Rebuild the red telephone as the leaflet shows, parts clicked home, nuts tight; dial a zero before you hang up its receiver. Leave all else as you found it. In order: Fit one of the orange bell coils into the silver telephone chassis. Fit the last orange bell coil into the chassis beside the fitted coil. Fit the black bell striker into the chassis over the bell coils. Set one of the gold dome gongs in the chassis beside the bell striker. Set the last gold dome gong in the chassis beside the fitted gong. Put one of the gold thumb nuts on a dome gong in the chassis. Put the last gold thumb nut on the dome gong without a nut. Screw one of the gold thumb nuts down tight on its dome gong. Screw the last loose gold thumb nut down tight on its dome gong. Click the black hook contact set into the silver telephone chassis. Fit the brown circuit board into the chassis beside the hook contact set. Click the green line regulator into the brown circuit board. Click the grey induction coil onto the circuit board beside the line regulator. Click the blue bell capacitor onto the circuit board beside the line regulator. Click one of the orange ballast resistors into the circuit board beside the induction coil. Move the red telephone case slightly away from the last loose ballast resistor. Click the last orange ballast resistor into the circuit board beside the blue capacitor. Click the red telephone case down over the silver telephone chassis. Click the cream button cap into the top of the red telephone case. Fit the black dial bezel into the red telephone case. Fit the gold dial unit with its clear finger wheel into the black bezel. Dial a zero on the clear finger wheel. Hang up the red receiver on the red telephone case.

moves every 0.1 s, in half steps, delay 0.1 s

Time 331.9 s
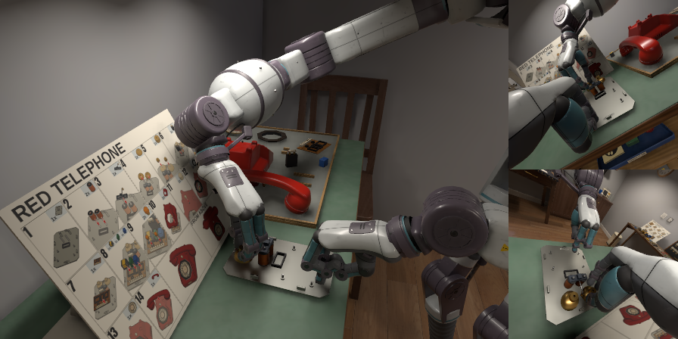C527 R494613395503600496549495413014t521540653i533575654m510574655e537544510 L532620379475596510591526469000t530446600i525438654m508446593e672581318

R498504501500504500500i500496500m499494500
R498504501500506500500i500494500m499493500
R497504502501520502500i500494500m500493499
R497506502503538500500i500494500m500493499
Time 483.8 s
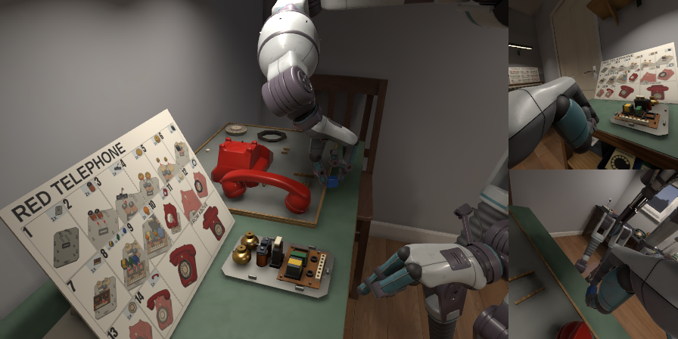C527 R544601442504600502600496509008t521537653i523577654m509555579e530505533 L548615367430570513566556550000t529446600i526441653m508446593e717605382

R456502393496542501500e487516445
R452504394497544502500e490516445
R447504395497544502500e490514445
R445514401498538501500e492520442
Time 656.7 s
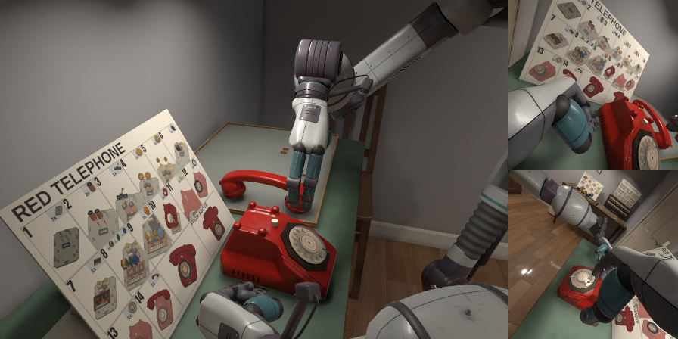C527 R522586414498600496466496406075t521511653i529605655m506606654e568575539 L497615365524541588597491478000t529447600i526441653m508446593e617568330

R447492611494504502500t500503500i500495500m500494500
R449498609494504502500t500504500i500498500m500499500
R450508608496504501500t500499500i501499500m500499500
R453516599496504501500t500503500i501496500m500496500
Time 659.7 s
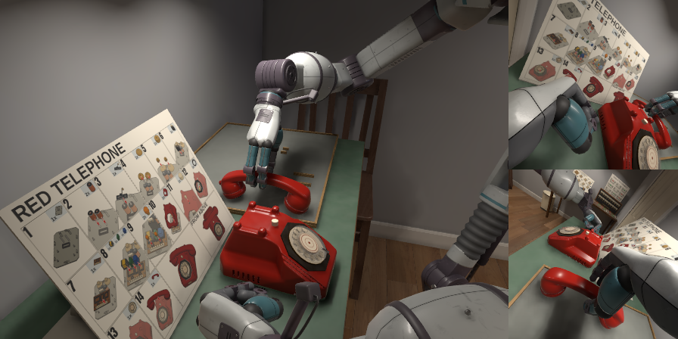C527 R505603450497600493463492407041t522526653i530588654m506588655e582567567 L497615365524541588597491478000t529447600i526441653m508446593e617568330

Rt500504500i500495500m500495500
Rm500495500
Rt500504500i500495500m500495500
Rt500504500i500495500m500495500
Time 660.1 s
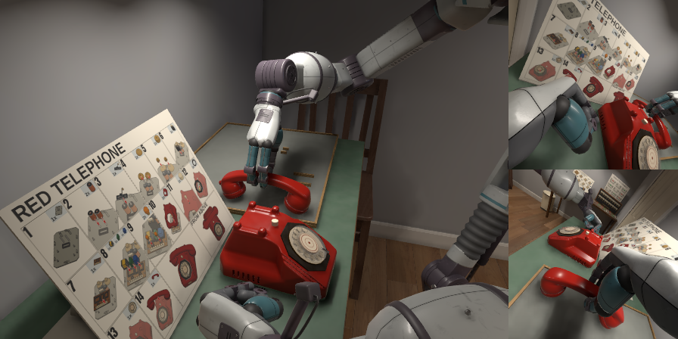C527 R505603450497600493463492407032t522530653i530583654m506582655e582567567 L497615365524541588597491478000t529447600i526441653m508446593e617568330

Rt500499500i500495500m500495500
Ri500495500m499500500
Rt500511497i500495498m500497498
Rt502524494i500490496m500494497
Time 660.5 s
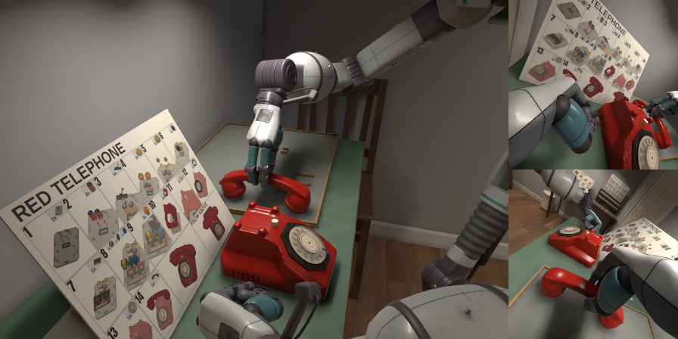C527 R505603450497600493463492407029t522529653i530578655m506579655e582567567 L497615365524541588597491478000t529447600i526441653m508446593e617568330

Rt503532490i500485494m500490496
Rt503530491i499484494
Ri499483494
Rm501490496
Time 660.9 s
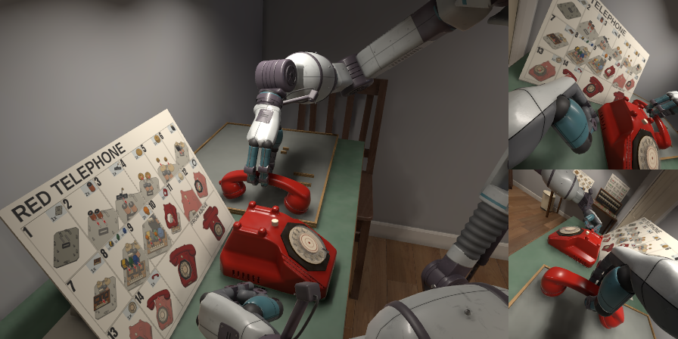C527 R505603450497600493463492407025t522533653i530578654m505579654e582568567 L497615365524541588597491478000t529447600i526441653m508446593e617568330

hold
hold
Re496492505
Re484470519
Re476450528
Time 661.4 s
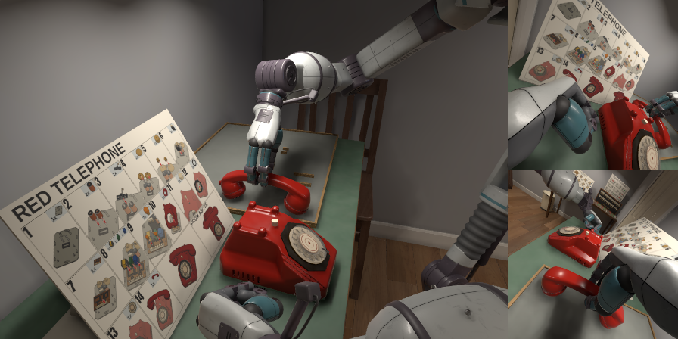C527 R505603450497600493463492407025t522533653i529578654m506578654e580565569 L497615365524541588597491478000t529447600i526441653m508446593e617568330

Re472442530
R501500502e475444526
Re475446523
Re475448521
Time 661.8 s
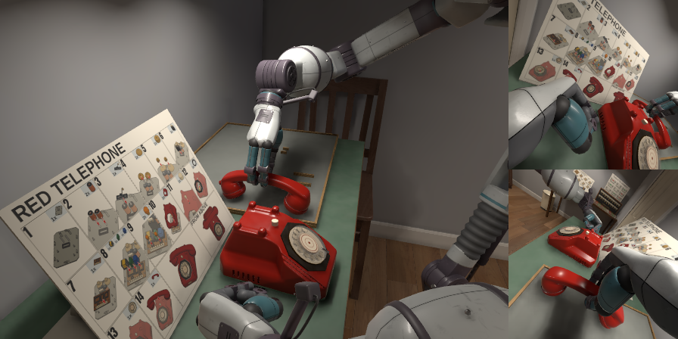C527 R505603450496600493463493407025t522533653i529578654m506578654e574553574 L497615365524541588597491478000t529447600i526441653m508446593e617568330

Re477450517
Re478450514
Re478452511
Re480454510
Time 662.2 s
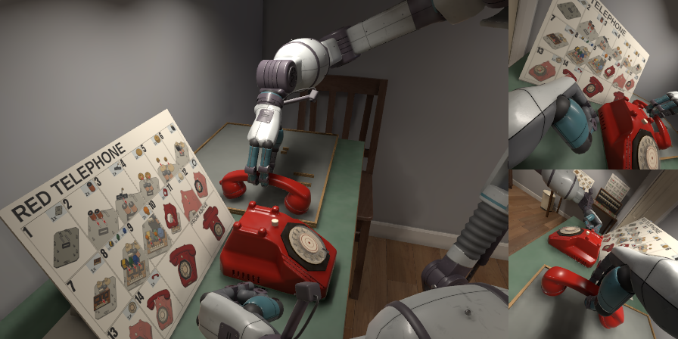C527 R505603450496600493463492407025t522533653i529578654m506578654e569542577 L497614365524541588597491478000t529447600i526441653m508446593e617568330

Re480456507
Re482456506
Re481458504
Re482460503
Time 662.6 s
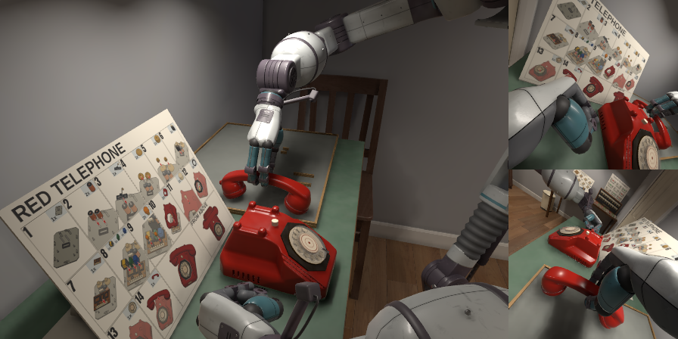C527 R505603450496600493464492407025t522533653i529578654m506578654e565533578 L497615365524541588597491478000t529447600i526441653m508446593e617568330

Re484462502
Re484462502
R500500503e483462500
Re484462499
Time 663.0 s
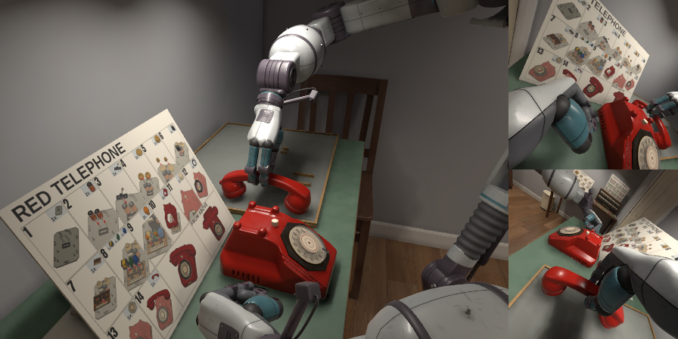C527 R505603450496600493464492407025t522533653i529578654m506578654e562525579 L497615365524541588597491478000t529447600i526441653m508446593e618568330

Re485464496
Re484464495
Re484464495
Re485468493
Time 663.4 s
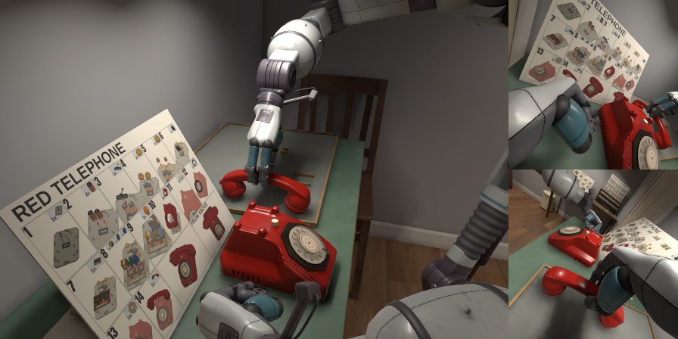C527 R505603450496600493464492407025t522533653i529578654m506578654e558517578 L497615365524541588597491478000t529447600i526441653m508446593e617568330

Re485466493
Re484464492
R500502500e483464490
Re485464489
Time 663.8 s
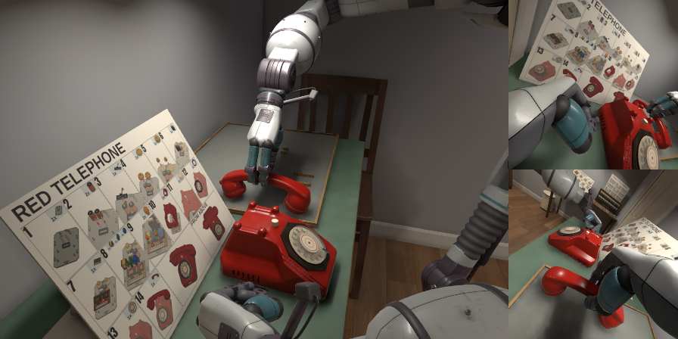C527 R505603450496600493464492407025t522533653i529578654m506578654e555509576 L497615365524541588597491478000t529447600i526441653m508446593e617568330

Re485464489
Re487468489
hold
hold
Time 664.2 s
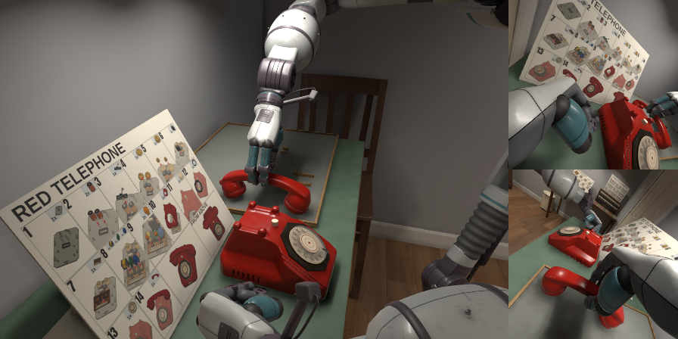C527 R505603450496600493464492407025t522533653i529578654m506578654e553503575 L498615365524541588597491478000t529447600i526441653m508446593e617568330

hold
R500492500
R500480500
R500464497
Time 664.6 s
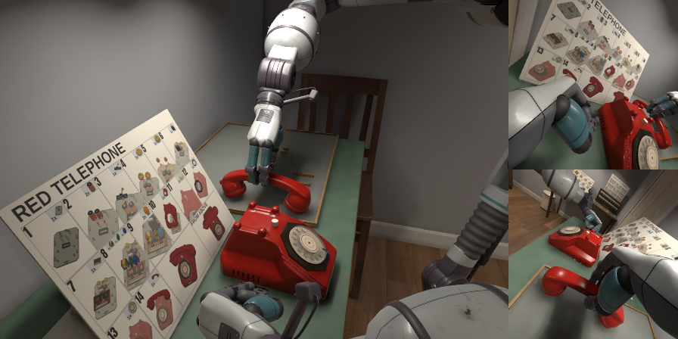C527 R505602450496600493464492407025t522533653i529578654m506578654e553503575 L497615365524541588597491478000t529447600i526441653m508446593e617568330

R504452495
R511432482e500474503
R518418467e494470495
R528418440e481472481
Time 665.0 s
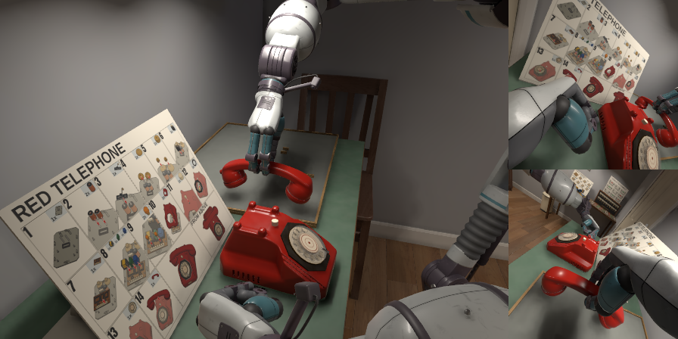C527 R506590447496600493464492407025t522533653i529578654m506578654e553498576 L497615365524541588597491478000t529447600i526441653m508446593e618568330

R531426420
R526446414502492499500
R515462419502480499500e455478439
R505478436500466497500e459470441
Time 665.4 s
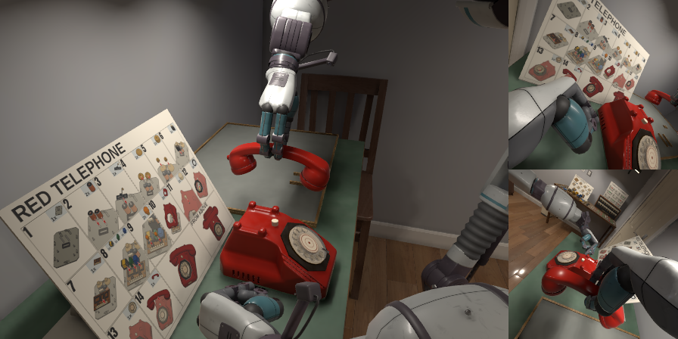C527 R512577431496600494468493406025t522533653i529578654m506578654e545494565 L498615365524541588597491478000t529447600i526441653m508446593e618568330

R498486454502454499500e465480446
R494492462502446499500e472512451
R492492462500442500500
R490492460499440498500
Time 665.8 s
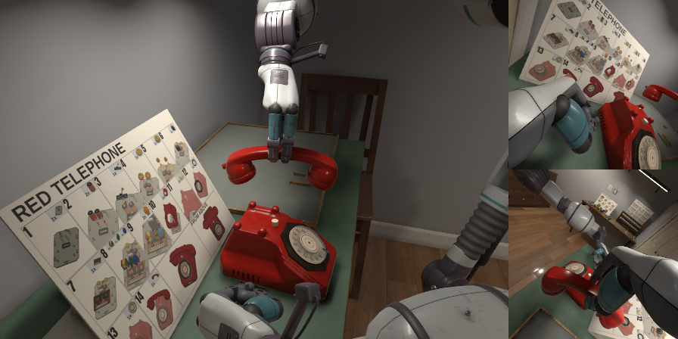C527 R512574421499600495502495400025t522533653i529578654m506578654e538494554 L497614365524541588597491478000t529447600i526441653m508446593e617568330

R489496458502440499500
R485498459503440500500e464528417
R482498459503442500500e465520409
R482502461503442500500e469520404
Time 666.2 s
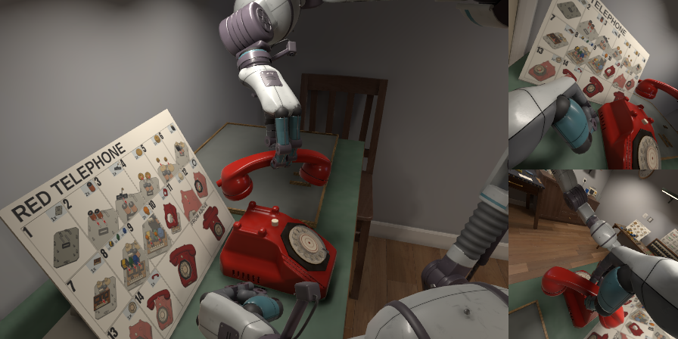C527 R510573412502600496546495411025t522533653i529578654m506578654e531501537 L497615365524541588597491478000t529447600i526441653m508446593e618568330

R480502463501440502500t501529491e473514396
R480510465504440502500e477512391
R478514467504440502500e480512388
R475524466504444502500e487512388
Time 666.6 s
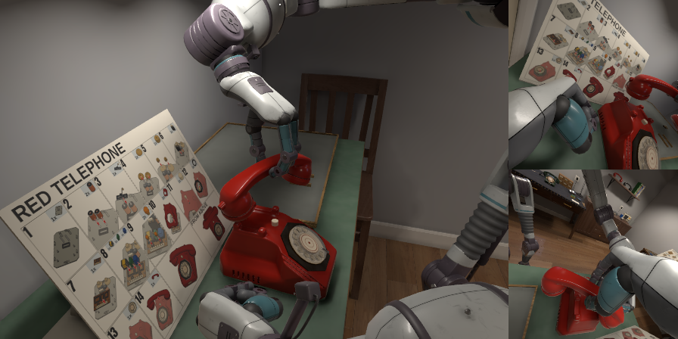C527 R506574404503600498580496440025t521533653i529578654m506578654e526505514 L497615365524541588597491478000t529447600i526441653m508446593e618568330

R474532467502450503500e492512392
R477544475504466505500
R485558486504484505500
R491552494
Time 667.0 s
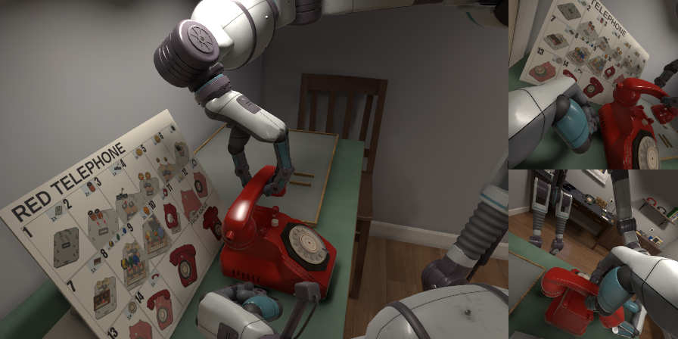C527 R501582398503600500594497467025t521533653i529578654m506579654e526510496 L497615364524541588597491478000t529447600i526441653m508446593e618568330

R494534499
R498520501
R500514503
hold
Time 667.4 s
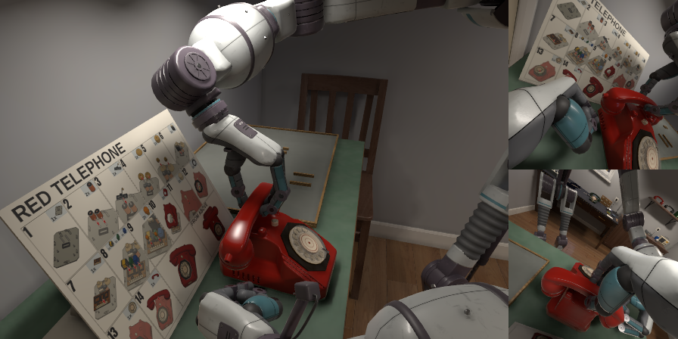C527 R500590398502600500595498468025t521533653i529578654m506579654e526513495 L497615365524541588597491478000t529447600i526441653m508446593e618568330

R500500500
hold
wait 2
R503498500499502498500
R506498501498502497500
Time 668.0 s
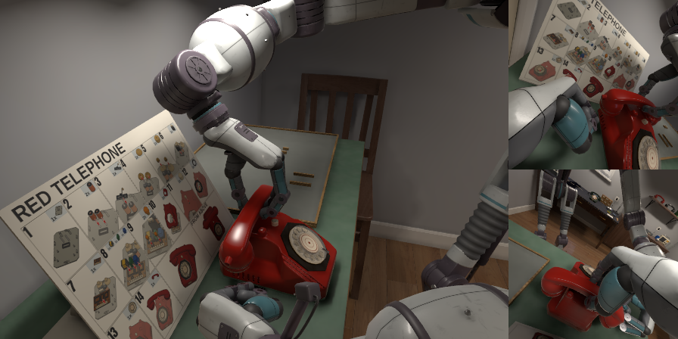C527 R500590398502600500595499467025t521533653i529578654m506579654e526513495 L497615365524541588597491478000t529447600i526441653m508446593e618568330

R504498502498502497500
R504498502e500496503
Re500494500
hold
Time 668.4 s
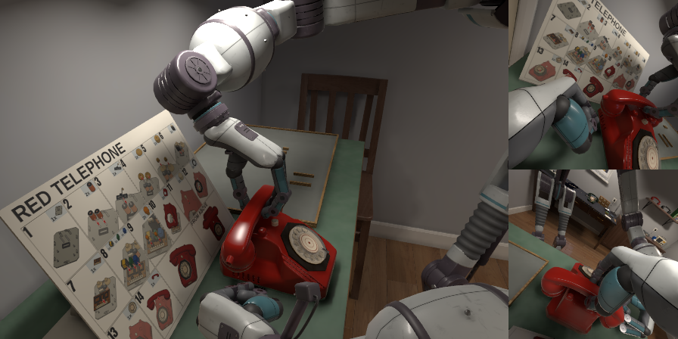C527 R501590398503600499594496466025t521533653i529578654m506579654e526513496 L497615365524541588597491478000t529447600i526441653m508446593e617568330

hold
hold
hold
R501502502499500498500
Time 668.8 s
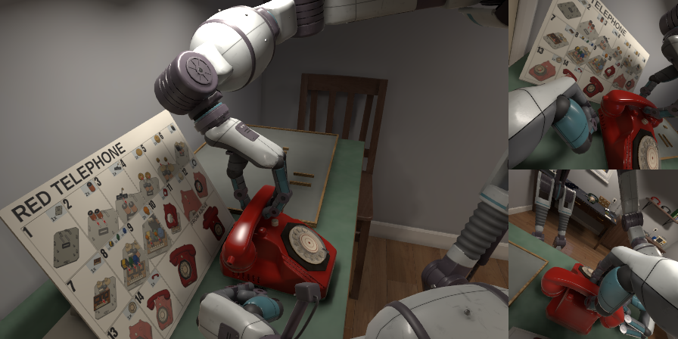C527 R501590398503600499594496466025t521533653i529578654m506579654e526513496 L497615365524541588597491478000t529447600i526441653m508446593e617568330

R502506503498498497500
R501508502t503529491i500484495
R502506499
R502508499
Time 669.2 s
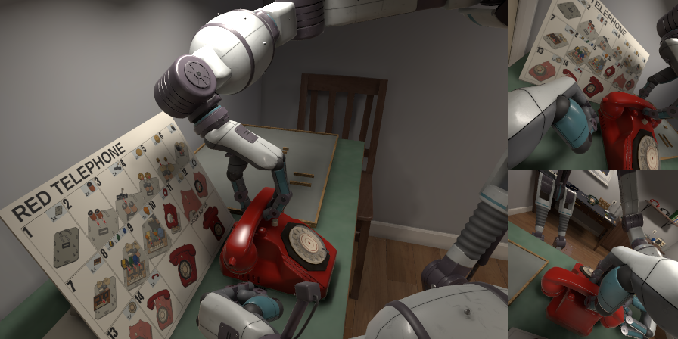C527 R502592398505600498594495467025t522533653i530578654m506579654e527514496 L497615365524541588597491478000t529447600i526441653m508446593e617568330

R501510502
R500510500
R500508500
hold
